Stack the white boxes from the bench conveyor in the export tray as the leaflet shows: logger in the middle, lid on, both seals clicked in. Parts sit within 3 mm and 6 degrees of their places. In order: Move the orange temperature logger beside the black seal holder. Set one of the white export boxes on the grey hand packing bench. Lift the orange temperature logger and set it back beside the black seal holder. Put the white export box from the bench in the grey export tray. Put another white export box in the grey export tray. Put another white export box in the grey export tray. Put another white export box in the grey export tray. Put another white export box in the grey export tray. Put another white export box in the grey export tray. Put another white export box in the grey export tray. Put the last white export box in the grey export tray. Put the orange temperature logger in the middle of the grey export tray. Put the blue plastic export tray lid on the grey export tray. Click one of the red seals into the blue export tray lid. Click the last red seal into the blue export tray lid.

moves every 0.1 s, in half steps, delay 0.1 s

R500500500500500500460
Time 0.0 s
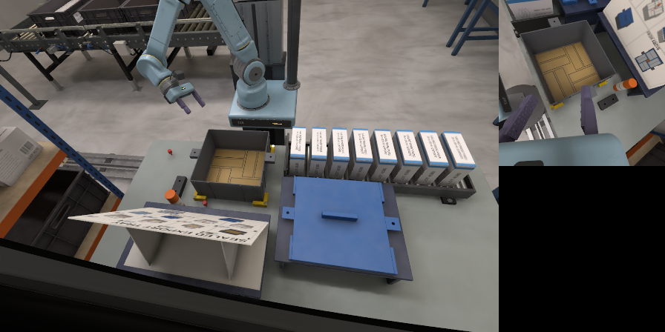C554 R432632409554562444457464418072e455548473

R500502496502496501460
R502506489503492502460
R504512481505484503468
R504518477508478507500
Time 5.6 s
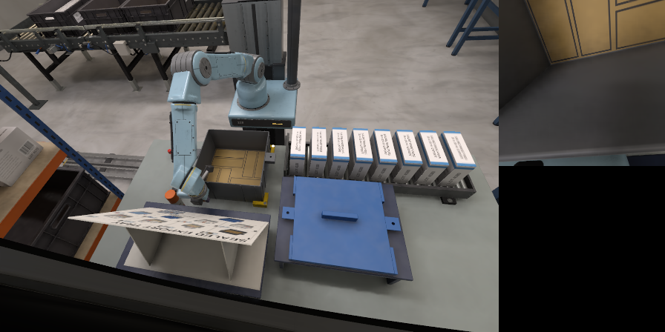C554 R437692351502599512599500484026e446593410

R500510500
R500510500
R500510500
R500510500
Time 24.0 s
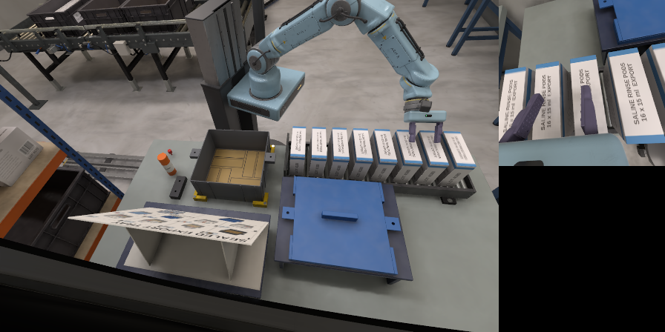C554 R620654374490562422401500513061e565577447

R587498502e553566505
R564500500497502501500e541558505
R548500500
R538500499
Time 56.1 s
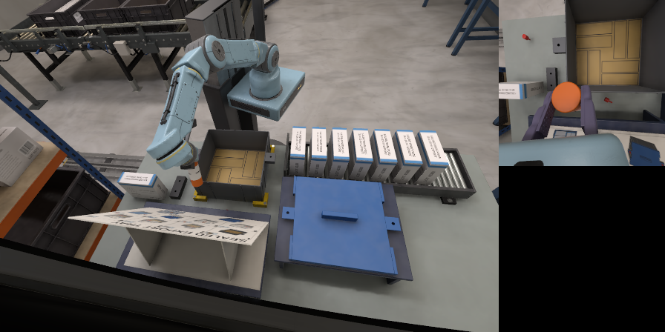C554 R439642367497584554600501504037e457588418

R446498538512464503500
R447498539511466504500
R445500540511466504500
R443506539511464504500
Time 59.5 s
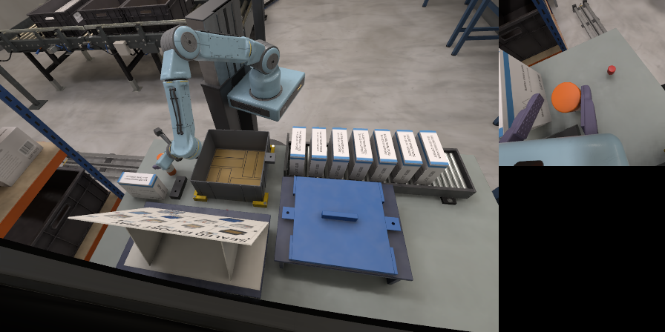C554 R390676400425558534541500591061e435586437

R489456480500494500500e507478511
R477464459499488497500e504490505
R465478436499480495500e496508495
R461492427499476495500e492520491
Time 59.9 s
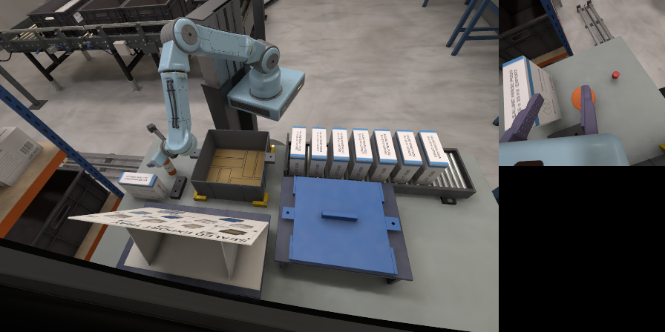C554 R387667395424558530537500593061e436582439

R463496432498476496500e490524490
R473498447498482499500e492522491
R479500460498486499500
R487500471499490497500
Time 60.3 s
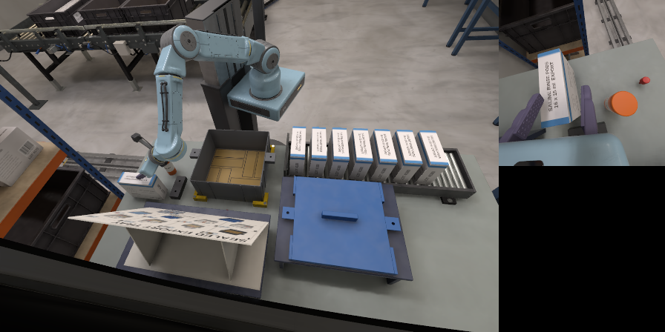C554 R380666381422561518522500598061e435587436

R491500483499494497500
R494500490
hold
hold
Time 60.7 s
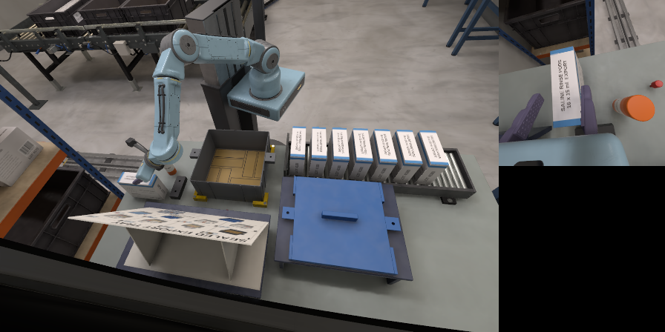C554 R378666377423562513517500599061e434589435

hold
R487508499
R474516497
R470522499500502500500
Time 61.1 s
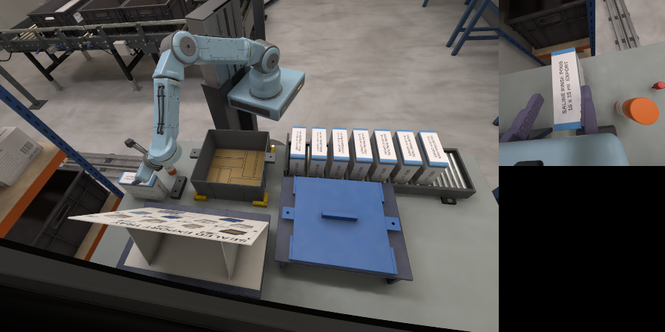C554 R376667376423562513517500599061e433590435

R475522499
R482516499
R489510498
R496504500
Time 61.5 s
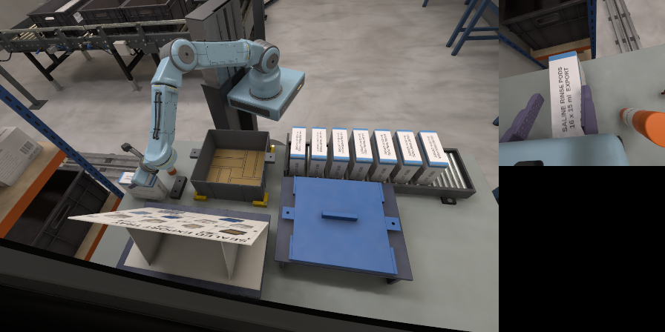C554 R371671376423562514518500598061e431595434

R498502499
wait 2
R500500500500500500460
R500500500500500500460
R500500500500500500460
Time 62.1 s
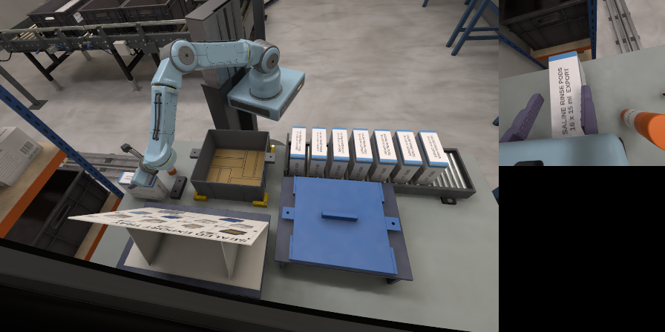C554 R370671376423562514518500598061e431595434

R500500500500500500460
R500500500500500500490
R500500500500500500490
R500498500500500500490
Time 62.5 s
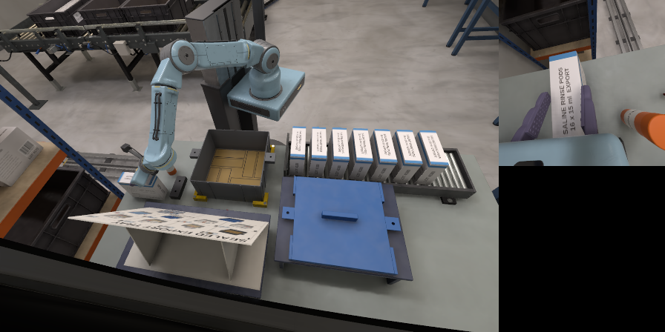C554 R370671376423562514518500598048e431595434

R500492500500498500500
R500482500
R502466497499498502500
R506458490e506482506
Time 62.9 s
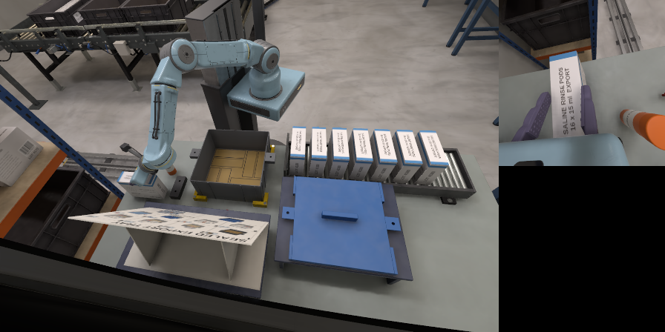C554 R370670376423562513517500599047e431594434

R520460482
R533466475
R555474460
R569486452
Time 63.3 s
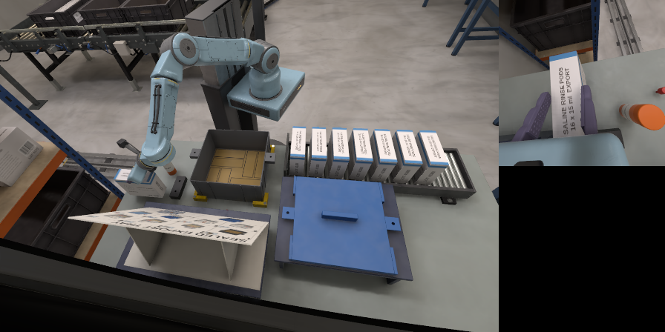C554 R374662372422562513516500599047e434590434

R585494452e540498463
R596496458e542496467
R600498468e543492469
R607498472e550488469
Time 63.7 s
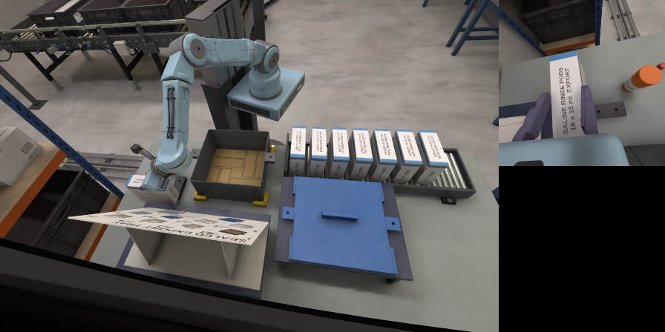C554 R392660363422562513516500599047e443589427

R608498477e551488472
R606498481e550490473
R608498482e553492473
R608498482e551496472
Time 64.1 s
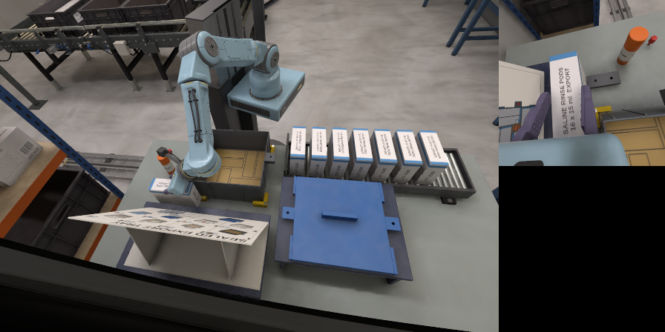C554 R415660357422562513516500599047e454586421

R608500482
R608500482
R608500482497498501500
R606500485492498502500e550500481
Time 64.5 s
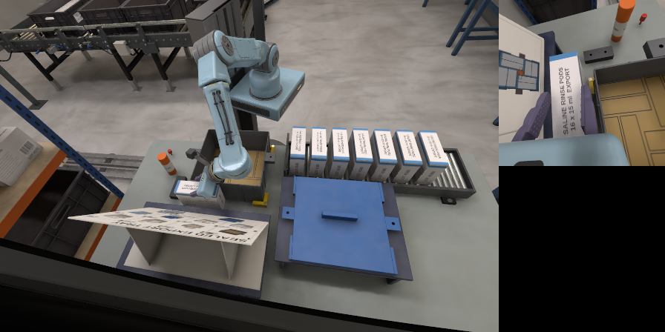C554 R439660354422562513516500599047e466585415

R604504488487496502500e543500486
R600508491485492503500e544498488
R590510492482492503500e540498491
R575514495480492502500e530502492
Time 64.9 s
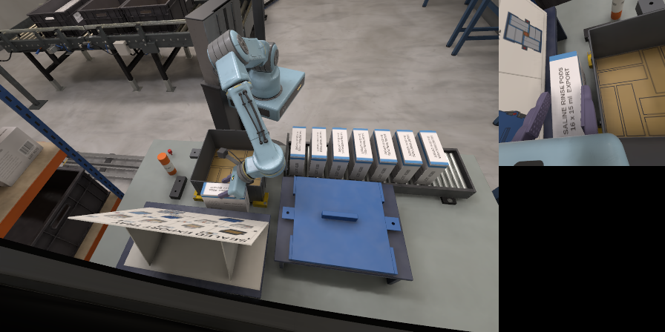C554 R462661351421561504512509599047e477585412

R556516495483492502500
R538514494487494502500
R521510496493498500500
R511506497
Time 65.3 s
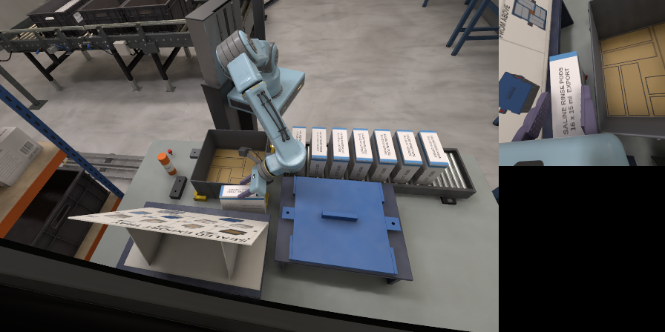C554 R475664350420560493507521597047e482586410

hold
hold
hold
hold
hold
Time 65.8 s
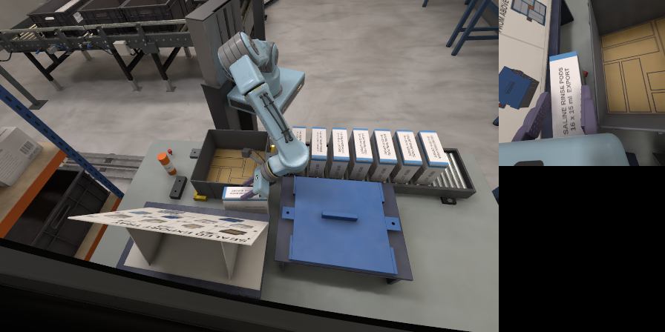C554 R477665349420560492507522597047e483586410

R503504495498502499500
R505510491
R502514489498502499500
R498514492
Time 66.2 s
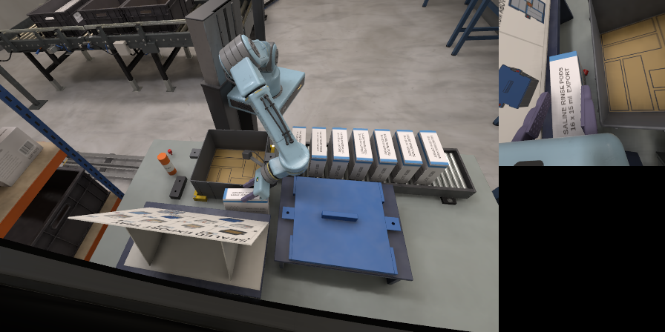C554 R477667348421561493508522597047e484588409

R496510495
R497504498
R496500502
R495500504
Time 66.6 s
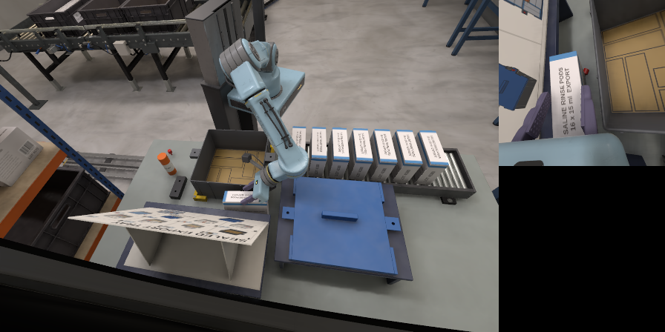C554 R476669347421561493509523597047e483590408

R493498505
R493498505
R493498505
R493498505
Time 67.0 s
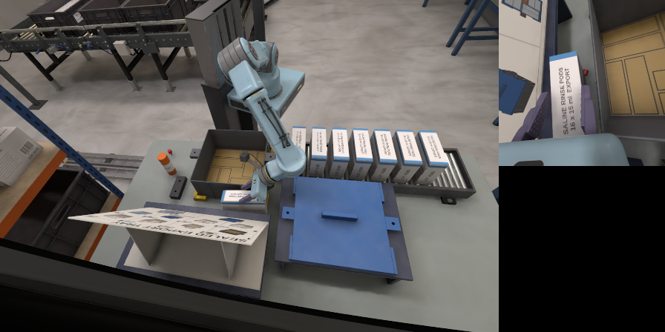C554 R475669348421561493509523597047e482589408

R493498505
R493498505
R494498503
R495498501
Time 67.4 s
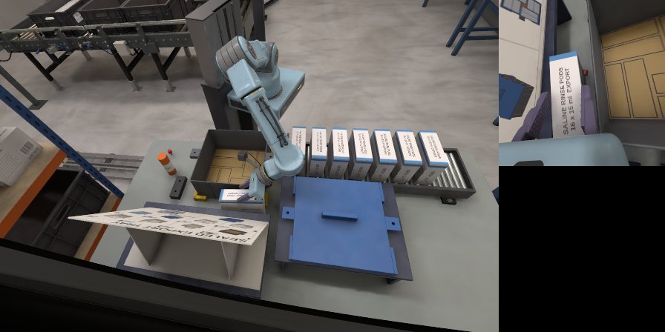C554 R473669349421561493509523597047e481588409

R497500501
hold
hold
R500498500
R500498500500500500500
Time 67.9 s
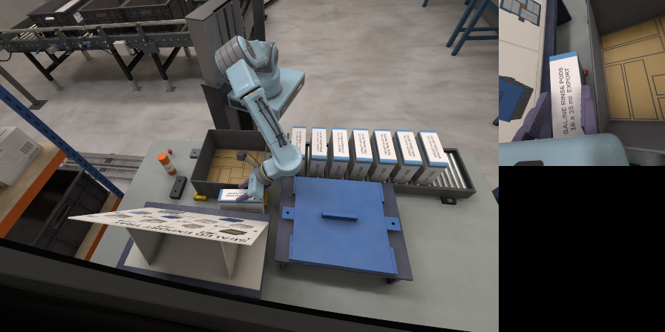C554 R472669349421561493509523597047e481588409

R502496492507502500500
R505496484514504499500e510518487
R506496482519508499500
R505496487520512498500
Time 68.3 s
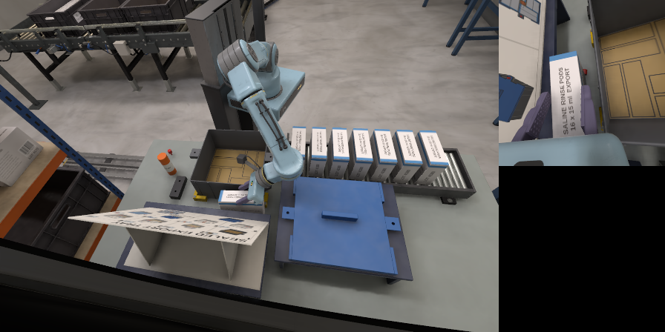C554 R473669347421562500511515598047e482590408

R505498491518514497500
R503498495515514497500
R499498497509510501500
R497498501503506502500
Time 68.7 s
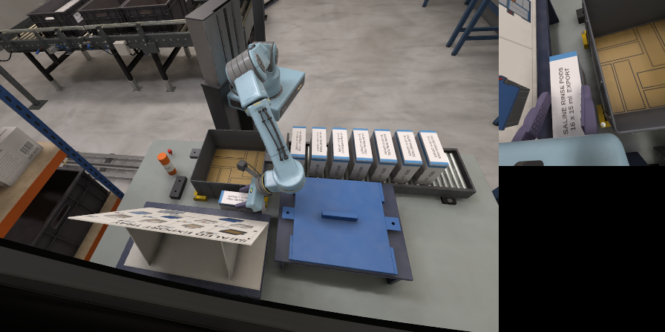C554 R474668345424563516521501598047e487596404

R495500501
R493500500500500500500
R493498500
R495498501
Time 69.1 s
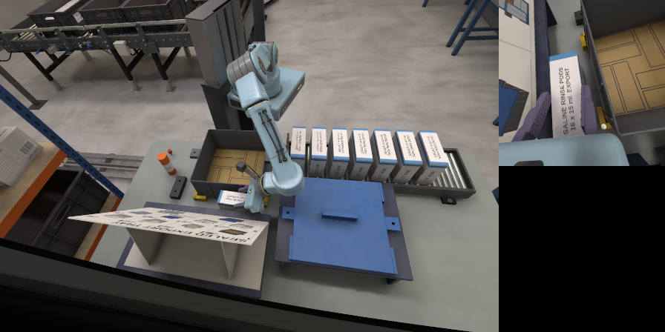C554 R472669346424562518523500597047e487597403

R492498502
R487498502
R482498503
R476500505
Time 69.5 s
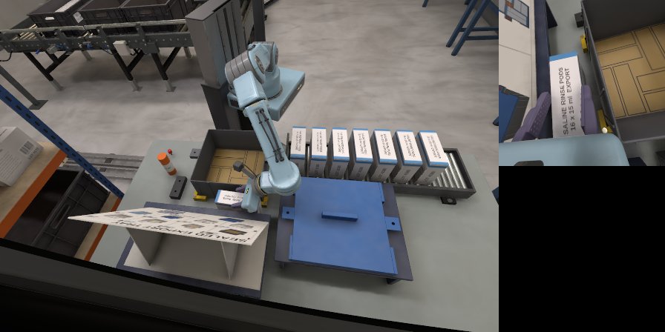C554 R470668346424562518523500597047e486597404

R469500505
R461498507500498500500
R453498510e461492512
R447498511500496500500
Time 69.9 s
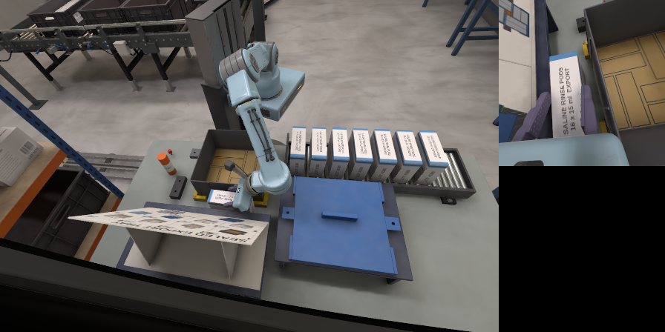C554 R463668347423562517522500598047e482595405

R443498511
R445498512500496500500
R443498511498496499500
R440498512
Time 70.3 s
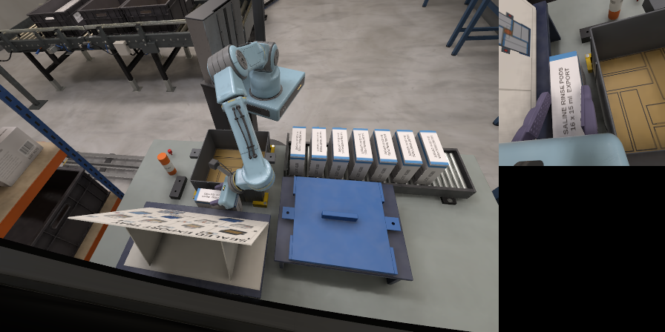C554 R450669350423562515519500598047e474593408

R441498510500498500500e460498516
R443498511
R443498511
R444498509
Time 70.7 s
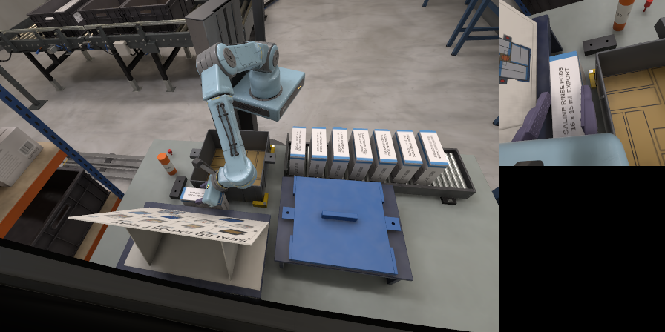C554 R437668352423562514518500598047e465592412

R444500509
R441500510
R443498511e465502517
R443498511
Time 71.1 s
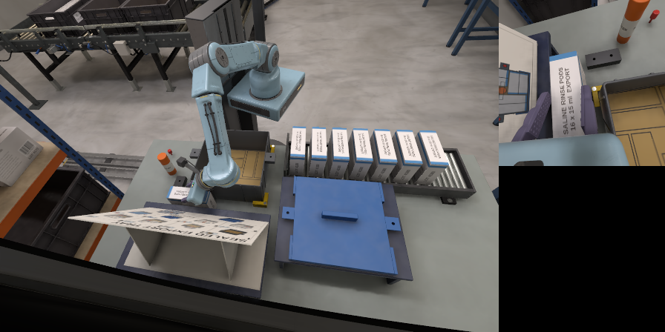C554 R424668354423562514518500598047e459592414

R441498510
R442498508
R441498510
R443500511
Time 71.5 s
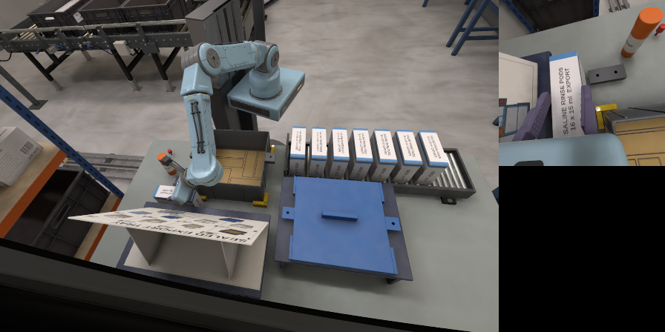C554 R412668356423562514518500598047e453593417

R446500510e469510514
R448498509
R451498509
R457498507
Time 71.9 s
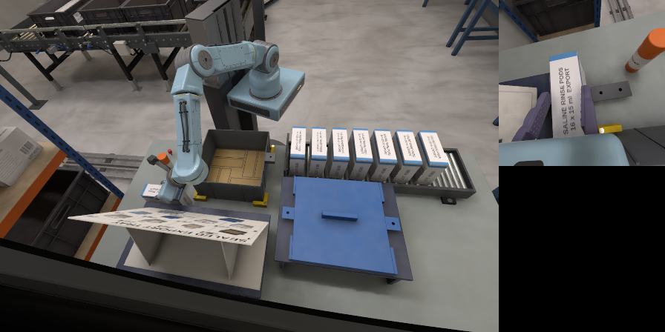C554 R399668358423562514518500598047e447595420

R465500505
R472498505
R481498505
R489498503
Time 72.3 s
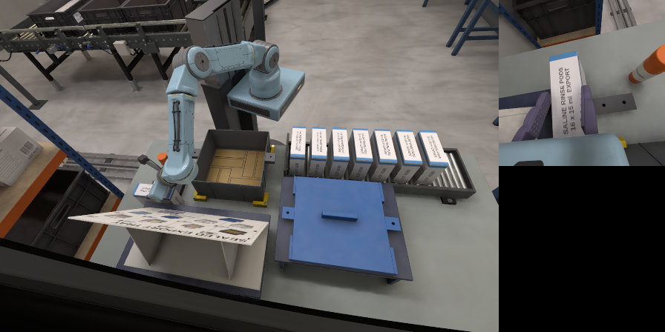C554 R392668359423562514518500598047e444596422

R495500501
R498500499
R500498500
hold
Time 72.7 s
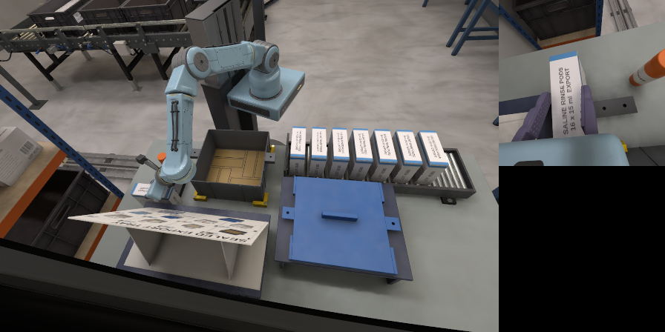C554 R391668360423562514518500598047e443597422

R503496499
R508484498
R513468498
R510446499e506470513
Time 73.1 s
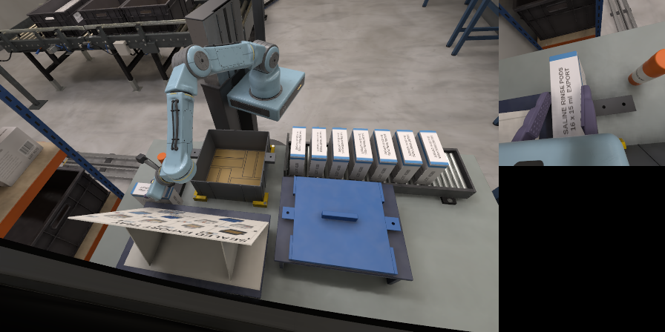C554 R392666359423562514518500598047e443596422

R503426499e508462518
R500408500e514454520
R507404500e519452518
R522416501e522454517
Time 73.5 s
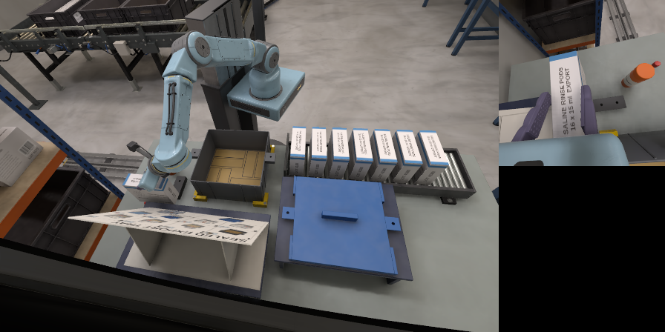C554 R393650359423562514518500598047e446588426

R544434504
R572454507
R591470511
R601482512
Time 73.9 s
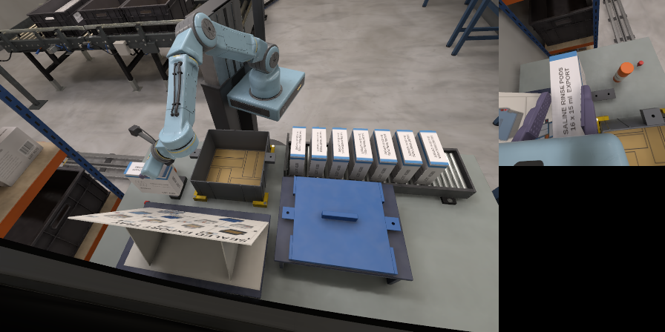C554 R405637361423562514517500598047e452577429

R605492514e541468505
R606498513e538474501
R606500513e540478498
R607500511
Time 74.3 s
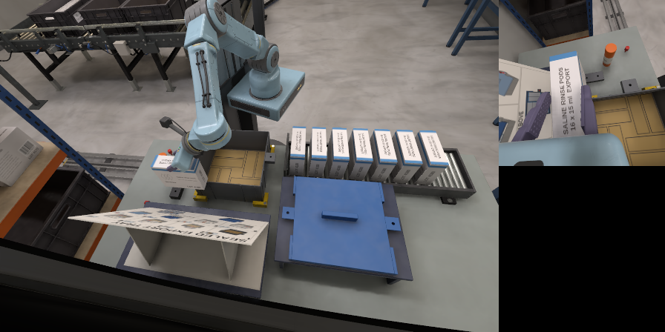C554 R428635364423562514517500598047e462569430

R606500513
R608502514
R601504512e540494491
R589504510
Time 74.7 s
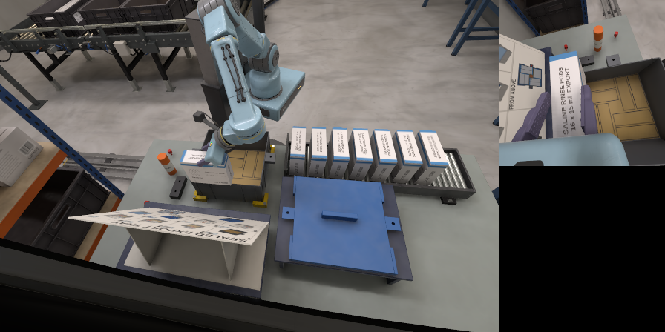C554 R451636367423562514518500598047e472565429

R574504508
R556504507
R541502505
R532502505
